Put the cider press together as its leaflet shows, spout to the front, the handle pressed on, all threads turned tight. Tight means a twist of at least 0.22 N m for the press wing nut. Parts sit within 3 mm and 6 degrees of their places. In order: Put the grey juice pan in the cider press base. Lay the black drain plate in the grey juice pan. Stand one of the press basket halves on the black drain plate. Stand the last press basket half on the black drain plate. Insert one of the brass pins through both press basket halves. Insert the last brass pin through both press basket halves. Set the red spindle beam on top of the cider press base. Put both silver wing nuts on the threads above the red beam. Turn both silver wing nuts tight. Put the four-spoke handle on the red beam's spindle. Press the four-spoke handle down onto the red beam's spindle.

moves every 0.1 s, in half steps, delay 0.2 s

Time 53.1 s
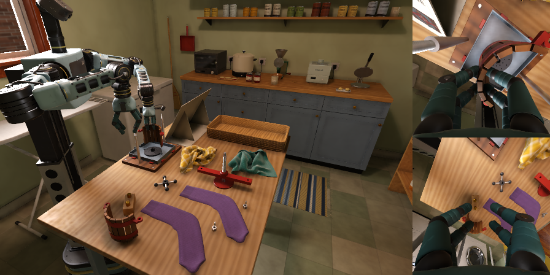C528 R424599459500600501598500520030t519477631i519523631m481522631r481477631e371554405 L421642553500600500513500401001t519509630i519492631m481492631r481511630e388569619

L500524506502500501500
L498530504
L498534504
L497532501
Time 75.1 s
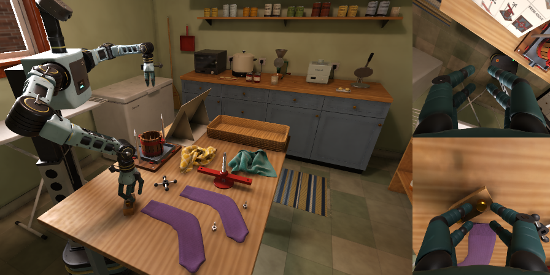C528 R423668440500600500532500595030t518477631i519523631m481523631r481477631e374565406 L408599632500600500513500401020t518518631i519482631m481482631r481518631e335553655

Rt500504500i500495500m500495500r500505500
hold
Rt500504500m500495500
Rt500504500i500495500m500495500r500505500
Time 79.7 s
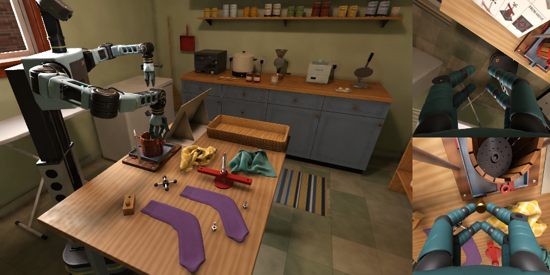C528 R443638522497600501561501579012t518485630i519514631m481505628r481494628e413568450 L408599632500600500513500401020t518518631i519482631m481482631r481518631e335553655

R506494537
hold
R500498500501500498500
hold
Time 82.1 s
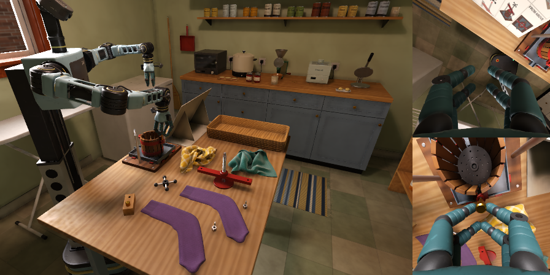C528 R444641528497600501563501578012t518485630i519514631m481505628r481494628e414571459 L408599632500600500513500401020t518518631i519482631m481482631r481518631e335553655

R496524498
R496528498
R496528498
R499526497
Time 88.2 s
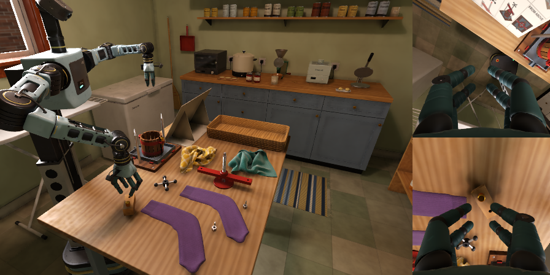C528 R423655433500600500405500532031t518476631i519523631m481523631r481477631e365559403 L408599632500600500513500401020t518518631i519482631m481482631r481518631e335553655

R497528501
R497546501
R497554501499502497500
R497554501
R497548501
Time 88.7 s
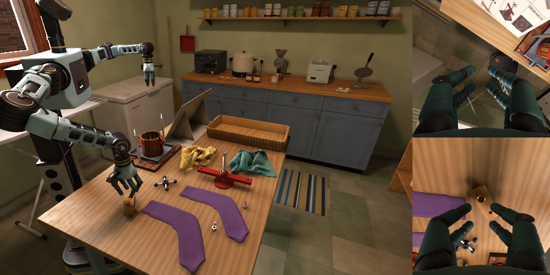C528 R422659434500600500405499532031t518476631i519523631m481523631r481477631e368560404 L408599632500600500513500401020t518518631i519482631m481482631r481518631e335553655

R498538499
R498528499
R498518499500500500500
hold
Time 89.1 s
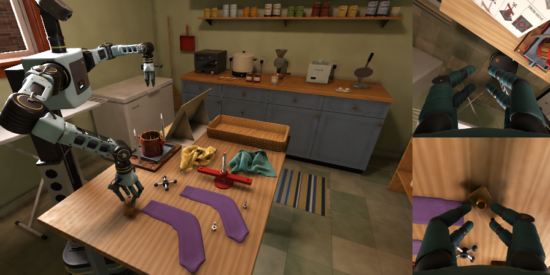C528 R423667434500600500405500532031t518476631i519523631m481523631r481477631e371562405 L408599632500600500513500401020t518518631i519482631m481482631r481518631e335553655

hold
Rt500504500i500495500m500495500r500504500
hold
Rt500504500i500495500r500504500
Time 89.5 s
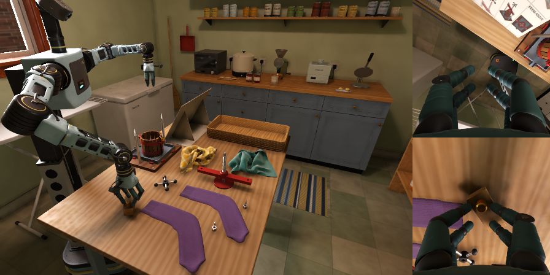C528 R423668434500600500405500532031t518476631i519523631m481523631r481477631e372563406 L408599632500600500513500401020t518518631i519482631m481482631r481518631e335553655

Rt500504500i500495500m500495500r500504500
Rt500504500i500495500m500495500r500504500
Rt500504500i500495500r500504500
Rt500504500i500495500m500495500r500504500
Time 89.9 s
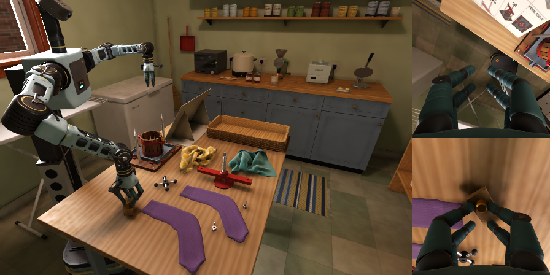C528 R423668434500600500405500532019t518482631i519517631m481517631r481482631e372563406 L408599632500600500513500401020t518518631i519482631m481482631r481518631e335553655

Rt500499500i500500499m500495500r500504500
Ri500500499r500504500
Rt501501500i500497499m500499500r500499500
Rt500506499i500491498m500495498r500505498
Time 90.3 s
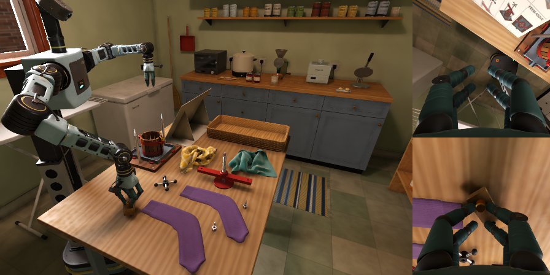C528 R423668434500600500405500532017t518483631i519515631m481511631r481487631e372563406 L408599632500600500513500401020t518518631i519482631m481482631r481518631e335553655

Rt500510497i500485495m500489495r500510495
Rt500511496i500482493m500486493r500514494
hold
Rt500511496
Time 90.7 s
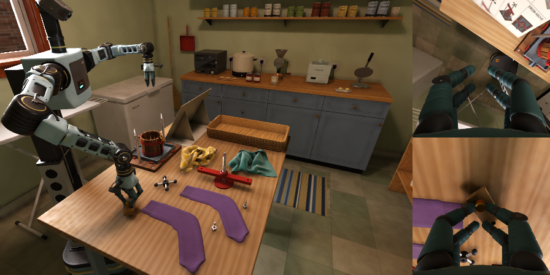C528 R423668434500600500405500532013t518484631i519513631m481505629r481492628e372563406 L408599632500600500513500401020t518518631i519482631m481482631r481518631e335553655

Rr500509496
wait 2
R497482501
R497464501
R497436501500498500500
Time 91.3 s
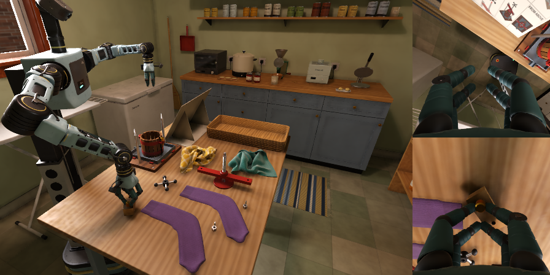C528 R423668434500600500405500532012t518485631i519513631m481505628r481493628e372563406 L408599632500600500513500401020t518518631i519482631m481482631r481518631e335553655

R497414501500494500500
R496388509500484500500
R493374521500474500500
R486378553499462502500
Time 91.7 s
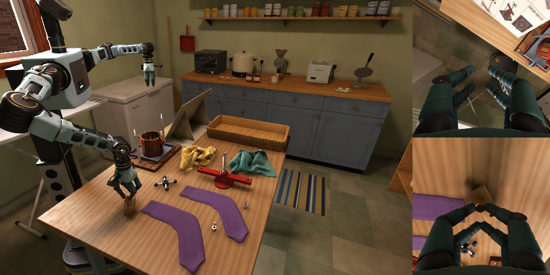C528 R422654434501600500404501529012t518485631i519513631m481505628r481493628e366559403 L408599632500600500513500401020t518518631i519482631m481482631r481518631e335553655

R482390584499454502500
R478406610499448502500
R476418624499446502500
R475424633499446502500
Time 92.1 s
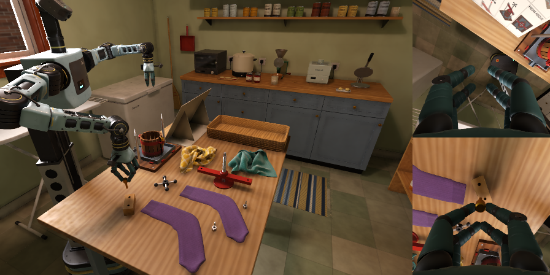C528 R421639444500600499400500509012t518485631i519513631m481505628r481493628e363556402 L408599632500600500513500401020t518518631i519482631m481482631r481518631e335553655

R474426634500446500500
R472426634500446500500e583502529
R472424634500446500500e595494538
R470426633500446500500
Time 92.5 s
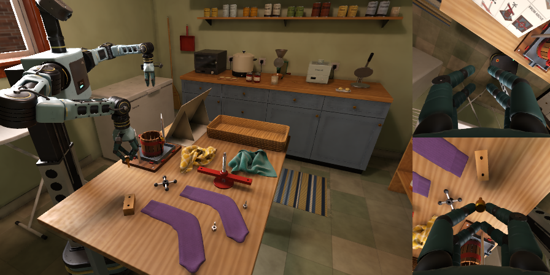C528 R417628464500600499402500481012t518485631i519513631m481505628r481493628e371558405 L408599632500600500513500401020t518518631i519482631m481482631r481518631e335553655

R473426632499446502500
R473426632499446502500
R472428634499448502500
R470436637500448500500
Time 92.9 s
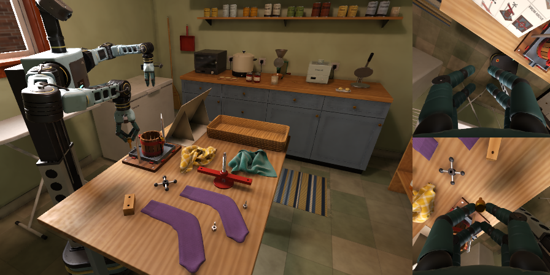C528 R413617484501600498411500455012t518485631i519513631m481505628r481493628e388556413 L408599632500600500513500401020t518518631i519482631m481482631r481518631e335553655

R471448642500450500500
R469470645502454501500e598484633
R469494645502460501500
R470526644502470501500
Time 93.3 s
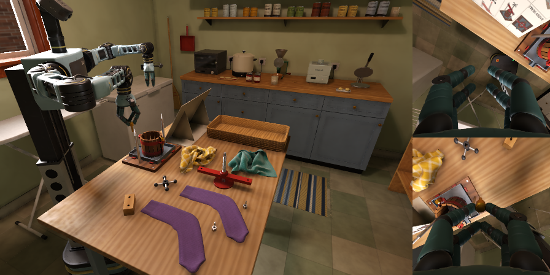C528 R409608505501600497426499433012t518485631i519513631m481505628r481493628e405553431 L408599632500600500513500401020t518518631i519482631m481482631r481518631e335553655

R471552635502478501500
R473578625503486499500
R476594618
R478604610
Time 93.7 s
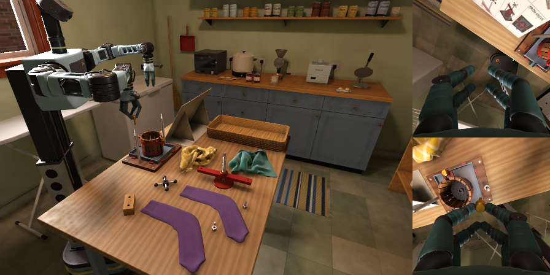C528 R405615529501600497437498422012t518485631i519513631m481505628r481493628e415555452 L408600632500600500513500401020t518518631i519482631m481482631r481518631e335553655

R477606605
R481598592
R483584577
R488556549
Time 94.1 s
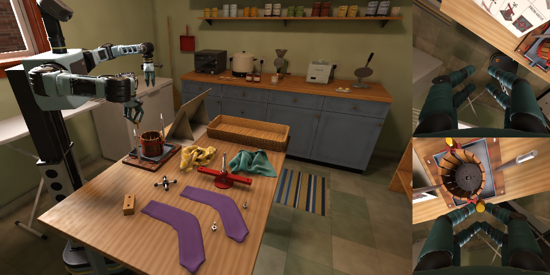C528 R402629543501600497438498422012t518485631i519513631m481505628r481493628e416564470 L408599632500600500513500401020t518518631i519482631m481482631r481518631e335553655

R494532526
hold
hold
hold
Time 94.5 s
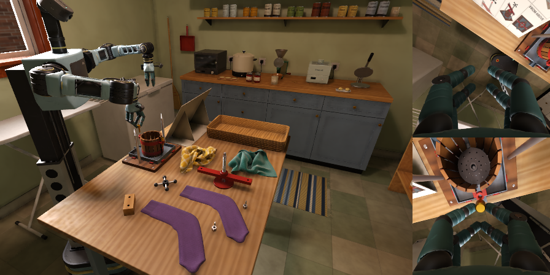C528 R401636550501600498438499422012t518485631i519513631m481505628r481493628e415568477 L408600632500600500513500401020t518518631i519482631m481482631r481518631e335553655

hold
hold
hold
hold
R498498495i500482492
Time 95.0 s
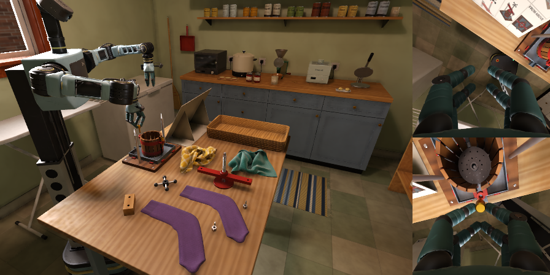C528 R401636550502600498438500422012t518485631i519513631m481505628r481493628e415568477 L408600632500600500513500401020t518518631i519482631m481482631r481518631e335553655

hold
hold
hold
R499500497
hold
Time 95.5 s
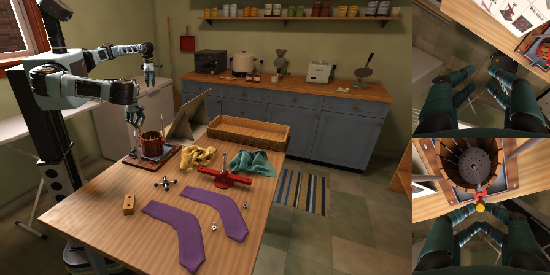C528 R401637550502600498438500422012t518485631i519513631m481505628r481493628e415568477 L408600632500600500513500401020t518518631i519482631m481482631r481518631e335553655

hold
R499504497e500492506
R499508497497500501500e499496508
R500514496
R500518496
R500520496
R499518497
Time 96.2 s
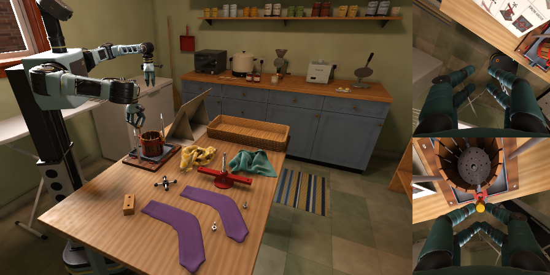C528 R401638550501600497438498422012t518485631i519513631m481505628r481493628e415568477 L408599632500600500513500401020t518518631i519482631m481482631r481518631e335553655

R497518497
R497520497
R497522497
R497526497
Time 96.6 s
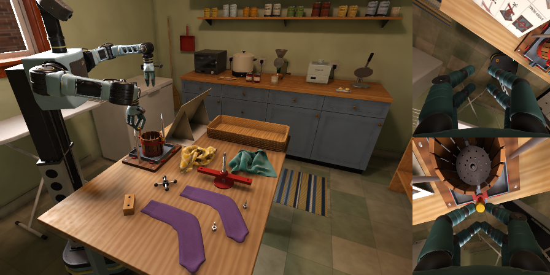C528 R402641549501600497438498422012t518485631i519513631m481505628r481493628e415569478 L408600632500600500513500401020t518518631i519482631m481482631r481518631e335553655

R499528497
R499528497
R499526497
R497522497
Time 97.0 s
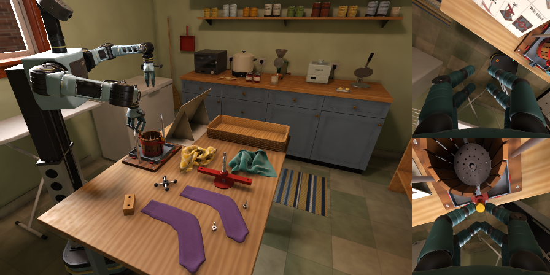C528 R402646549501600497438498422012t518485631i519513631m481505628r481493628e414571478 L408599632500600500513500401020t518518631i519482631m481482631r481518631e335553655

hold
R498508499
hold
hold
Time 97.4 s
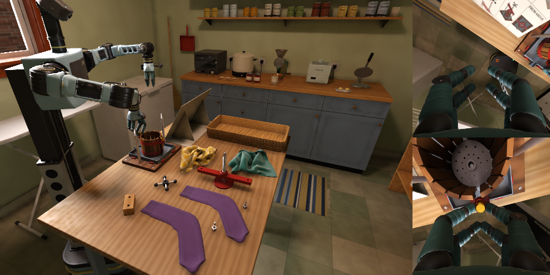C528 R401648549501600497438498422012t518485631i519513631m481505628r481493628e414573478 L408599632500600500513500401020t518518631i519482631m481482631r481518631e335553655

R499504497
hold
Rt500508497i500486494m500493497r500507497
Rt500503499i500495498m500498499r500502499
Rt500499500i500501500m500501500r500499500
Rt500497500i500503500m500503500r500497500
Rt500495500i500505500m500505500r500495500
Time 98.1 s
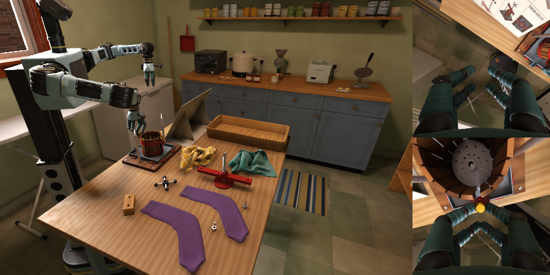C528 R401648549501600497438498422013t518484631i519514631m481505629r481493628e414573478 L408600632500600500513500401020t518518631i519482631m481482631r481518631e335553655

Rt500491500i500511500m500513501r500489501
Rt500493500i500512501m500514502r500489502
Rt500498500i500512501r500490502
Ri500505500m500507501
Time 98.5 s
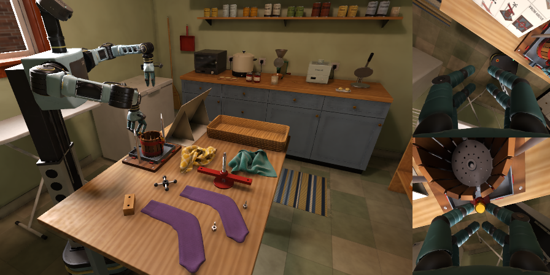C528 R401649549501600497438498422025t518477631i519518630m481513629r481485629e414573478 L408600632500600500513500401020t518518631i519482631m481482631r481518631e335553655

Ri500499500m500504501
hold
hold
R499478497
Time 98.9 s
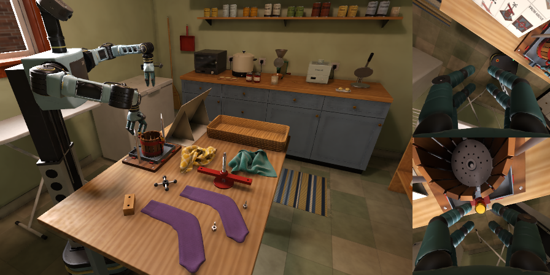C528 R401649549501600497438498422031t518477631i519524631m481522631r481478631e414573478 L408599632500600500513500401020t518518631i519482631m481482631r481518631e335553655

R502456496500502500500t500494500i500506500m500507500r500492500
R515432491500514500500t500492500i500508500m500508500r500491500
R534422482500530500500
R561436469500554500500m500504500
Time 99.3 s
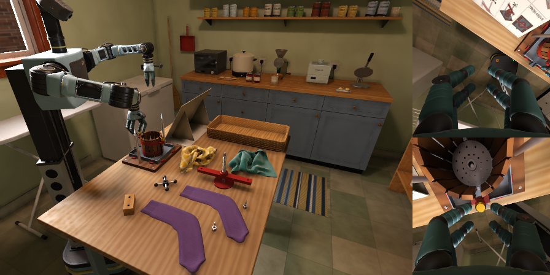C528 R402645549501600497437499422035t518474631i519526631m481525631r481475631e415571477 L408599632500600500513500401020t518518631i519482631m481482631r481518631e335553655

R582460459500574500500
R596482452500588500500
R604492448500594500500
R605496447500596500500e500494454
